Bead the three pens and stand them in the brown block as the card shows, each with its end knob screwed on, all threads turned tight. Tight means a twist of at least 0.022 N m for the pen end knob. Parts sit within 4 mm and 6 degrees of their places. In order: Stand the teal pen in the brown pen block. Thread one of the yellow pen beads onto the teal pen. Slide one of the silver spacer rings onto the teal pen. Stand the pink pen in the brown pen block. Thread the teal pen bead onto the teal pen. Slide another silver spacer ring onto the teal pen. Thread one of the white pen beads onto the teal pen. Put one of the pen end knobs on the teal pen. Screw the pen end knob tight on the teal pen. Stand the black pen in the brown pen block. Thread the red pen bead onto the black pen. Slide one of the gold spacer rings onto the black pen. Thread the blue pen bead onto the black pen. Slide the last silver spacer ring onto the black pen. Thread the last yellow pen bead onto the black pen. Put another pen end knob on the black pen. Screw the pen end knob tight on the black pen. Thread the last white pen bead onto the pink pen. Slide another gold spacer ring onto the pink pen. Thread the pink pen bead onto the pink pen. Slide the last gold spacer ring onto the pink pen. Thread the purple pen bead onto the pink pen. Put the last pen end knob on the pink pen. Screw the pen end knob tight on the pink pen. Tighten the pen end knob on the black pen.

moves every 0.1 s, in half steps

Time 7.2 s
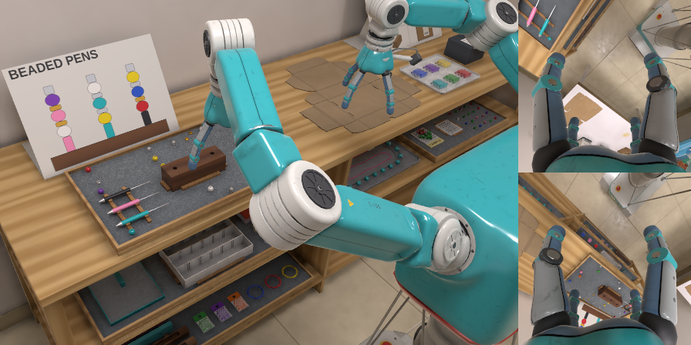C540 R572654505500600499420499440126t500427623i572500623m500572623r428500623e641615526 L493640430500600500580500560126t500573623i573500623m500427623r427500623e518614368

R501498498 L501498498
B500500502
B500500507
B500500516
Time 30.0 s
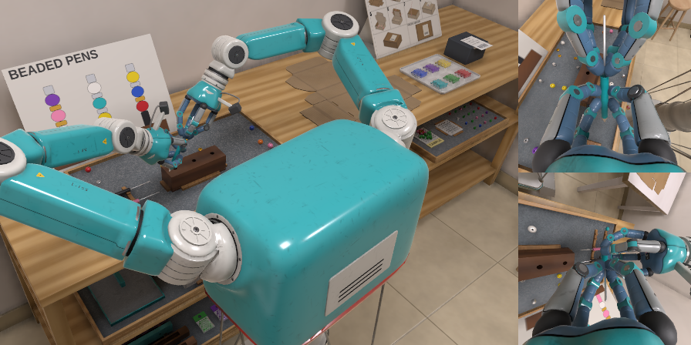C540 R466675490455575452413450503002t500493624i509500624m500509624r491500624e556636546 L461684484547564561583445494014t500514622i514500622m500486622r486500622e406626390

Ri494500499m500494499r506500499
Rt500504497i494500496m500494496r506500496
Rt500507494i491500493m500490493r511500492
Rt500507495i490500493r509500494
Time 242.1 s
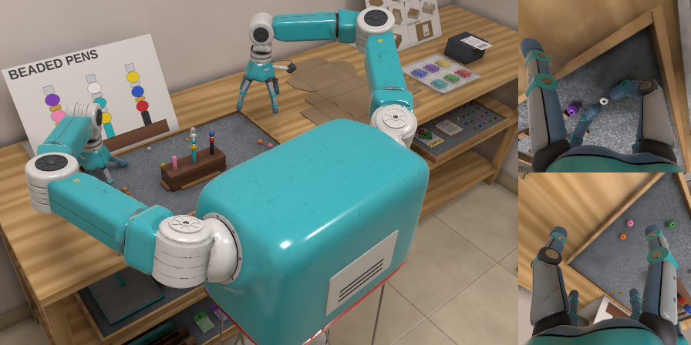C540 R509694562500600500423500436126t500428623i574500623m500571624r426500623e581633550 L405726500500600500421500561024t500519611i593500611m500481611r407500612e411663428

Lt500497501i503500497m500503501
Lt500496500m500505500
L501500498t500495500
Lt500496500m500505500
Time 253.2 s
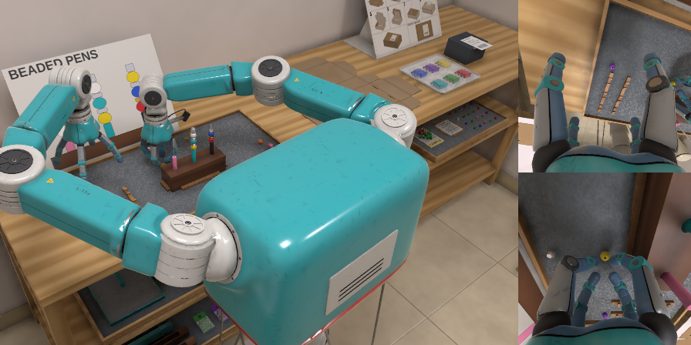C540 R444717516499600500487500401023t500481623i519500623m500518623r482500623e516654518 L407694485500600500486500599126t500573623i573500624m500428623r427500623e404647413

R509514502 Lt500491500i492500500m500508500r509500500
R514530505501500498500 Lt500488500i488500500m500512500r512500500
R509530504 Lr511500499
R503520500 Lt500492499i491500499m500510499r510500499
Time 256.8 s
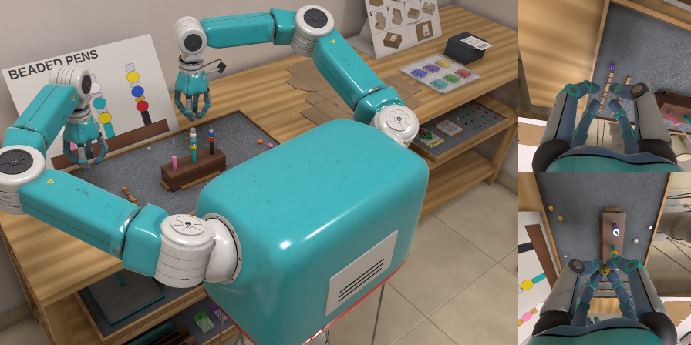C540 R467680518500600501487501401012t500488623i513500623m500513623r487500623e539628533 L407694485500600500486500599024t500519623i519500623m500481623r482500623e404648413

R559508502
R534508498
R518504499
R510500500
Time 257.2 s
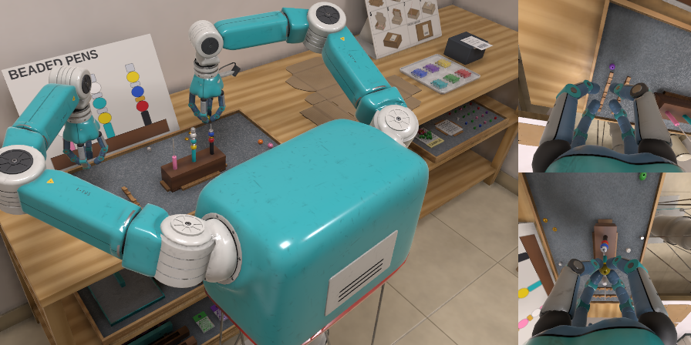C540 R476682518500600500487500401012t500488623i513500623m500513623r487500623e546627538 L407694485500600500486500599024t500519623i519500623m500481623r482500623e404648413

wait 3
R501498498
hold
hold
R503498500
R505502504
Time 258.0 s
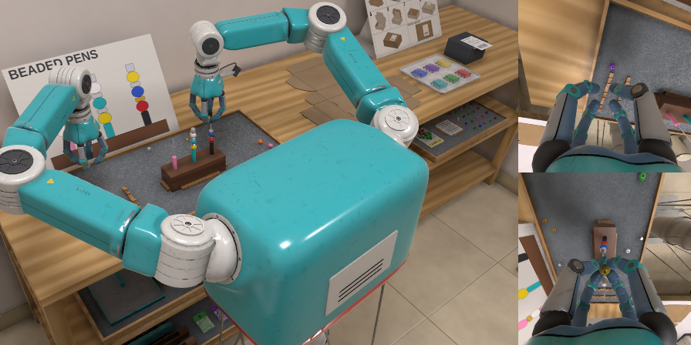C540 R477682518500600500487500401012t500488623i513500623m500513623r487500623e547628538 L407694485500600500486500599024t500519623i519500623m500481623r482500623e404648413

R506504505
R506506505
R505506504
R505506504
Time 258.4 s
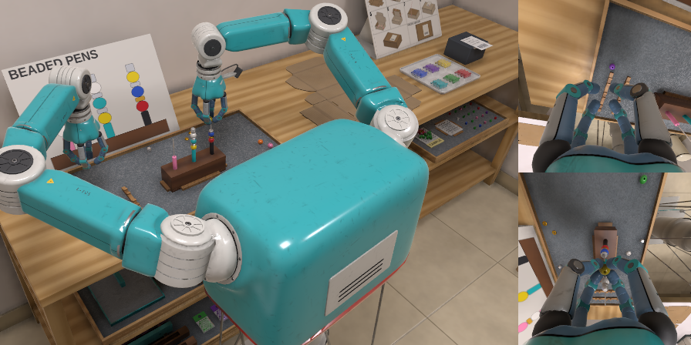C540 R478684520500600500487500401012t500488623i513500623m500513623r487500623e548628539 L407694485500600500486500599024t500519623i519500623m500481623r482500623e404648413

R506506502
R504506501502500501500
R501506498
R501508498
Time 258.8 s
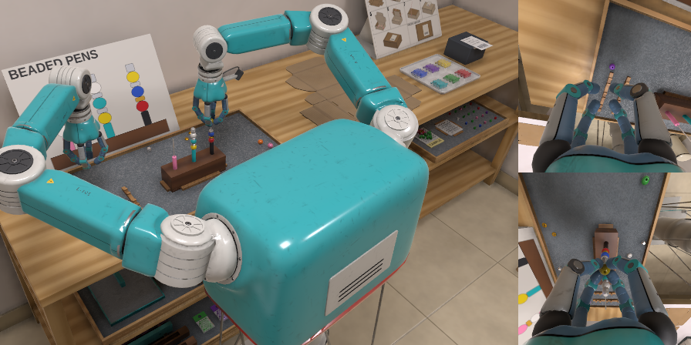C540 R478686520500600501487501401012t500488623i513500623m500513623r487500623e548629540 L407694485500600500486500599024t500519623i519500623m500481623r482500623e404648413

R501510498
R501508498
R502508497
R504508498
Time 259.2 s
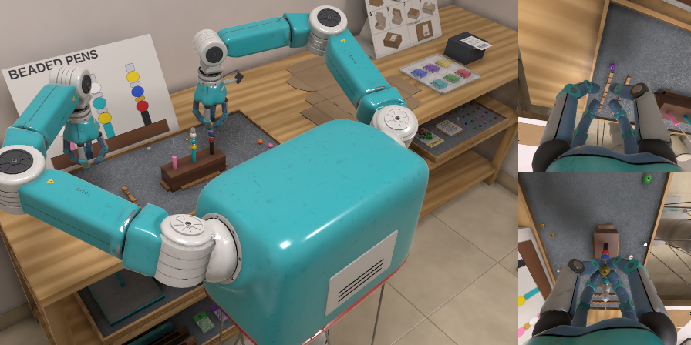C540 R478688520500600501487501401012t500488623i513500623m500513623r487500623e548631541 L407694485500600500486500599024t500519623i519500623m500481623r482500623e404648413

R504508498
R501508498
R501506498
hold
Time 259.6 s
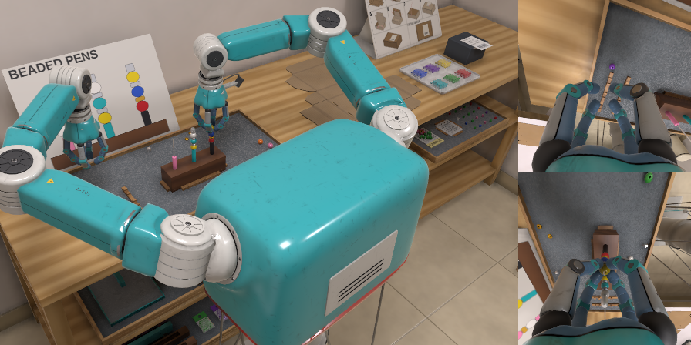C540 R478691520500600501487501401012t500488623i513500623m500513623r487500623e548632541 L407694485500600500486500599024t500519623i519500623m500481623r482500623e404648413

hold
hold
R501494498t500502499i497500499m500497499r502500499 L513500520506502502500
Rt500501500i499500500m500499500r501500500 L527504543512504504500
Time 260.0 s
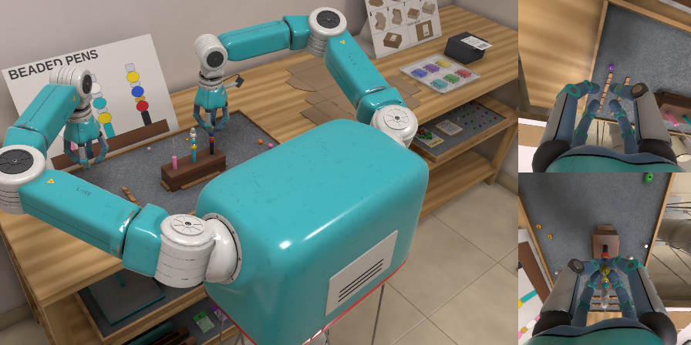C540 R479691520500600501487501401012t500488623i513500623m500513623r487500623e548632541 L407694485500600500487500599024t500519623i519500623m500481623r482500623e405648414

R501494498t500498500i502500500m500502500r498500500 L541514566515504506500
R501492498t500497500i503500500m500503500r497500500 L548526579518506506500
R501490498t500496500i504500500m500504500r496500500 L552534584520506507500
R503484500t500495500i505500500m500505500r495500500 L552536584520506507500
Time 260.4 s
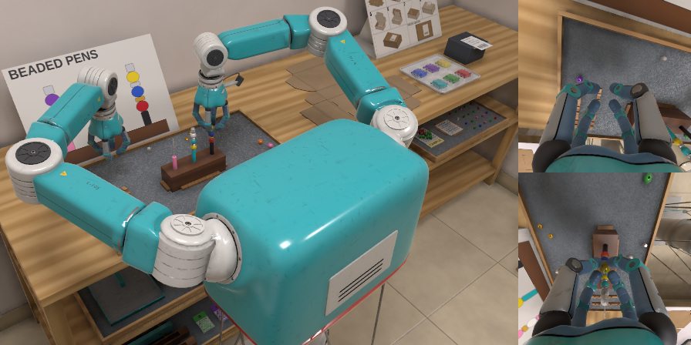C540 R479690520500600501487501401017t500485624i515500624m500516623r485500623e548631541 L417700503495599514492486599024t500519623i519500623m500481623r482500623e409652424

R513462502m500503500r497500500e514478498 L552536584521506508500
R528442506e529470502 L550540583521508508500
R558452516e556476515 L550540580521508508500
R586476522498500499500e584486525 L546540575520506507500
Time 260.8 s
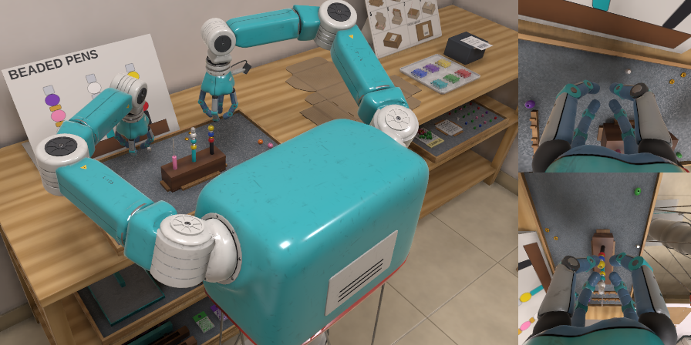C540 R485681522500600501487501401024t500481624i519500624m500519623r482500623e555626542 L428709522491595529498471596024t500519623i519500623m500481623r482500623e417657436

R598502526e596498530 L535534557515504504500
R598520526e598508526 L522524534510502503500
R595534524e594516521 L510512517508502503500
R592544524e591522516 L505508506
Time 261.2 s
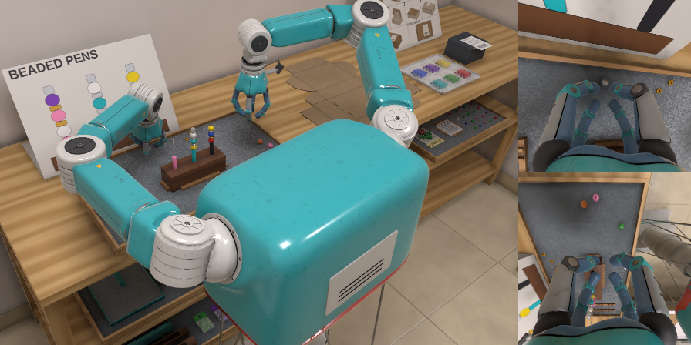C540 R506685528500600501487501401024t500481624i519500624m500519623r482500623e577627547 L433716532489592537502463593024t500519623i519500623m500481623r482500623e422662442

R586550522498500499500e584524511 L503502502
R576552519
R553542513
R532530507
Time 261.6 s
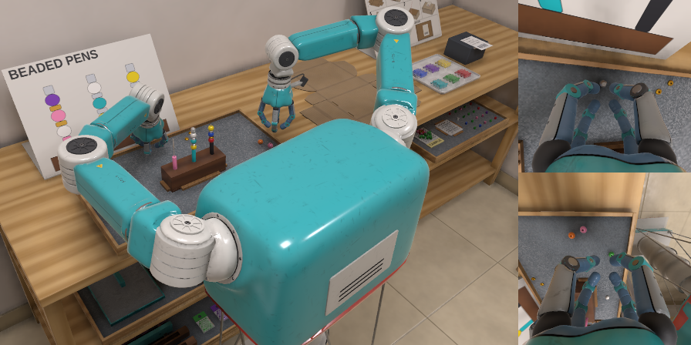C540 R522696532500600500487500401024t500481624i519500624m500519623r482500623e592632549 L434716532489592537502463593024t500519623i519500623m500481623r482500623e422662442

R518518503
R507510500
hold
hold
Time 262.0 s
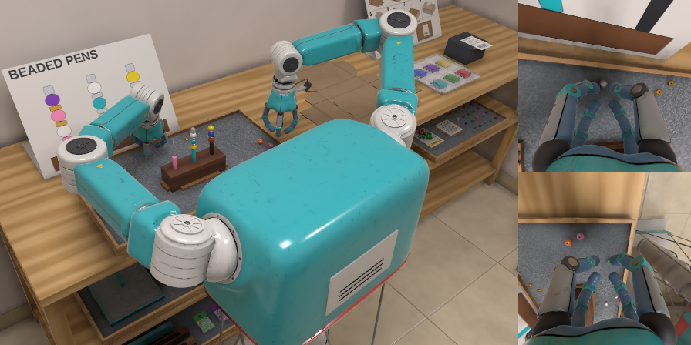C540 R524699533500600500487500401024t500481624i519500624m500519623r482500623e594634549 L434716532489592537502462593024t500519623i519500623m500481623r482500623e422662442

hold
Rt500497500i503500500m500504500r496500500 L495512506t500497500i497500500m500503500r503500500
L492526514t500496498i495500498m500505498r505500498
L493526512t500497500i497500500m500503500r502500500
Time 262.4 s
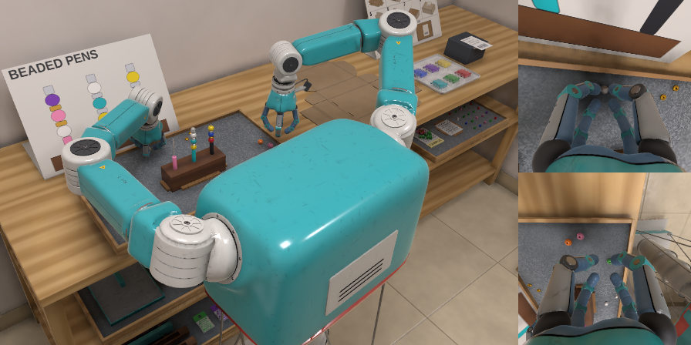C540 R524699533500600500487500401029t500479624i521500624m500521623r479500623e594634549 L432720534489592537502463593019t500516623i516500623m500484622r484500623e424664443

L497518508t500497498i495500498m500504498r504500498
L499508504t500501501i501500501m500498501r499500501
L502500501t500500501m500499501
Lt500501501i502500501r499500501
hold
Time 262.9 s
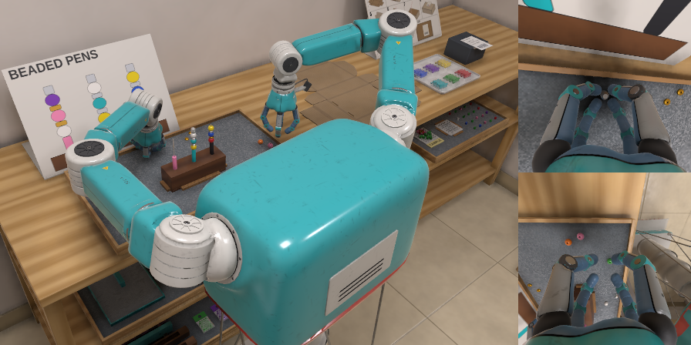C540 R524699533500600500487500401031t500478624i522500624m500522623r478500623e594634549 L432722535489592537502463593017t500516623i516500623m500485623r484500623e425666444

Lt500496500i496500500m500503501r504500500
L500498500t500495500i495500500m500504500r505500500
L500498503t500495500i495500500m500505500r505500500
L500498503t500495500i495500500m500505500r505500500
R503498500 Lt500498500i495500500m500503500r505500500
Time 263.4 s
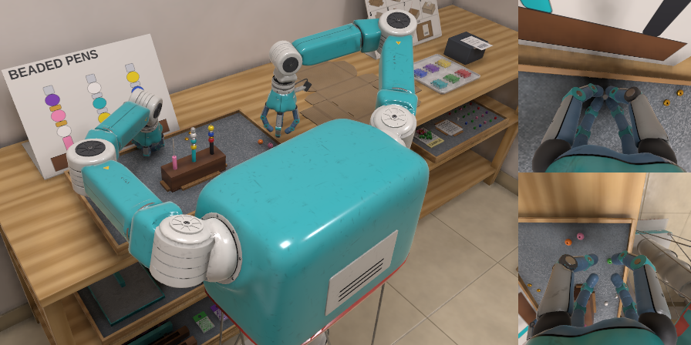C540 R524699533500600500487500401031t500478624i522500624m500522623r478500623e594634549 L432722535489592537502463593010t500511623i512500623m500488623r488500623e426666444

Lt500497499i495500498m500504498r504500498
Lt500496497i494500496m500505496r506500496
Lm500505497r505500496
Li495500497
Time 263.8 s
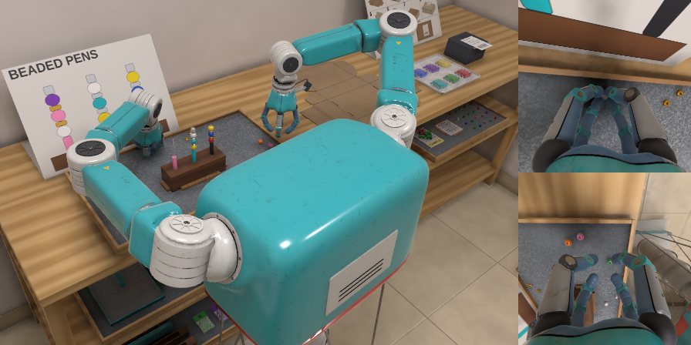C540 R524699533500600500487500401031t500478624i522500624m500522623r478500623e594634549 L432722536489592537502463593008t500510623i511500623m500489623r489500623e426666444

Lt500497498m500504498
hold
hold
L502498494494500498500
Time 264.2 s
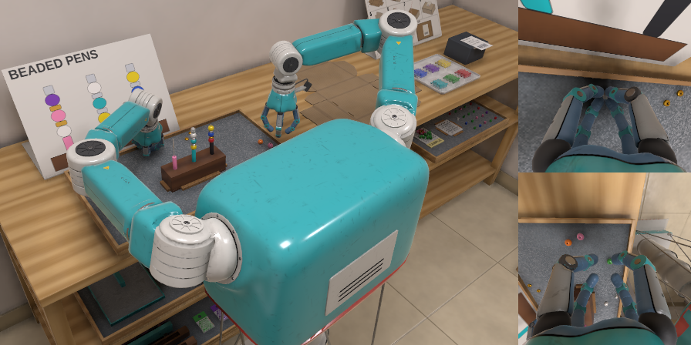C540 R524699533500600500487500401031t500478624i522500624m500522623r478500623e594634549 L432722536489592537502463593008t500511623i511500623m500489623r489500623e426666444

L503498490485500496500
L506498489484500495500
L506500489484500495500
L504500488484500495500
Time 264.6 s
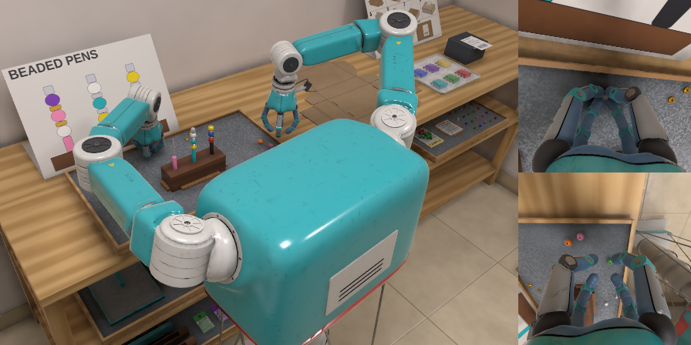C540 R524699533500600500487500401031t500478624i522500624m500522623r478500623e594634549 L432722533492596527501473596008t500511623i511500623m500489623r489500623e429665447

L504502488482500494500
L504502488481500496500
L504502488481500496500
L502504487482500494500
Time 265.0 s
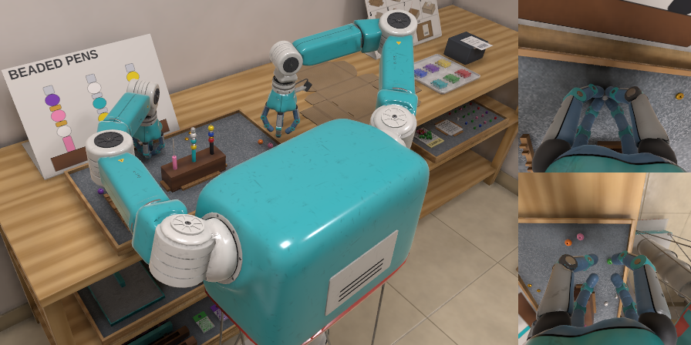C540 R524699533500600500487500401031t500478624i522500624m500522623r478500623e594634549 L433722531496599514500486599008t500511623i511500623m500489623r489500623e434664451

L504504485484500495500
L505504486484500495500
L504504488484500495500
hold
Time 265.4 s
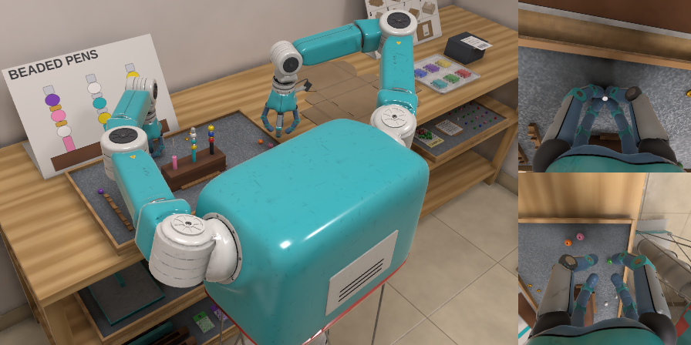C540 R524699533500600500487500401031t500478624i522500624m500522623r478500623e594634549 L434723528500600502499498600009t500511623i511500623m500490622r489500623e441664455

hold
Li495501498m500503499r504501499
hold
R498496499500498503500 L501498498t500495498i494501497m500505498r506501498
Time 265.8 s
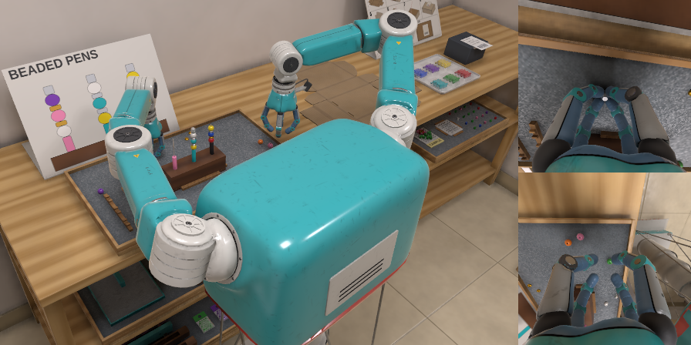C540 R524699533500600500487500401031t500478624i522500624m500522623r478500623e594634549 L434723528500600501499499600009t500511623i511500623m500490623r489500623e442664456

R492494497502494507500 L504480498t500494497i493501496m500506497r508501496
R486494492506488512500 L508454496499498502500i492501496m500507497r508501496
R478492489508482519500 L526428495500494500500i492501496r508501496
R472492487509478524500 L546414492500490500500i492501496r508501496
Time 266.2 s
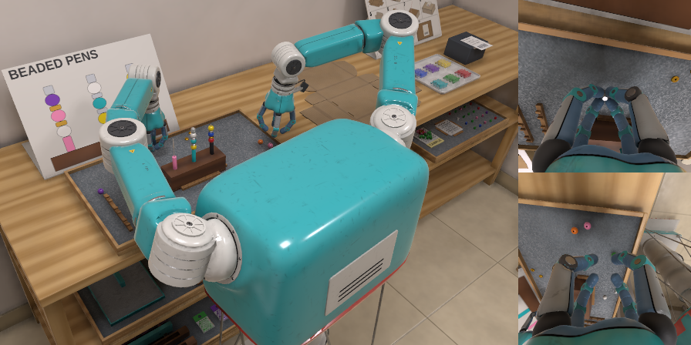C540 R520698531489599504498504400031t500478624i522500624m500522623r478500623e595634549 L438712527500600500496500600008t500511623i510500623m500490623r489500623e440660455

R471492486511476526500 L558410489500488500500i492501496r508501496
R470492487511476526500 L562412487498488499500i492501496r508501496
R468494486511476526500 L566416485498488499500i492501496r508501496
R468496486511476526500 L572422487500488500500i492501496r508501496
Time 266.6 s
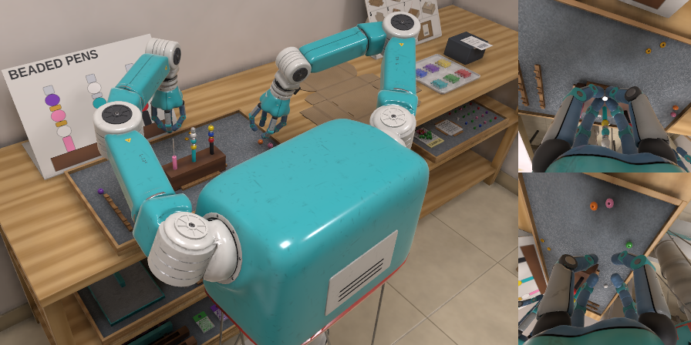C540 R512697529469595508515513402031t500478624i522500624m500522623r478500623e597635549 L452693525500600500487500599008t500511623i510500623m500490623r489500623e439650454

R470496487511476526500 L577426488500488500500i493501496r508501496
R470498487511476526500 L579434485497490500500i493502496r508502496
R470498487510476527500e507508500 L589448482498490499500t500494497i493502496r508502496
R468498489510476527500 L590464483498488499500i493502496r508502495
